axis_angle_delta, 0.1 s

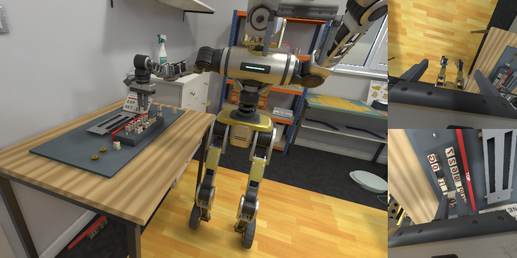R 186 -474 139, -1 -1 -100, -7 -100 1, 17. L 458 83 464, 0 0 -100, 0 -100 0, 110. Base. Camera 1000 20 491, -87 -24 -43, -31 95 9

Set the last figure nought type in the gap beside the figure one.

right position: 3.8 1.9 -2.2; rotation: 0.16 -0.09 0.98 3.2; gripper: 1.3
left position: 0.0 0.0 0.0
base: 0.0 0.0 0.0
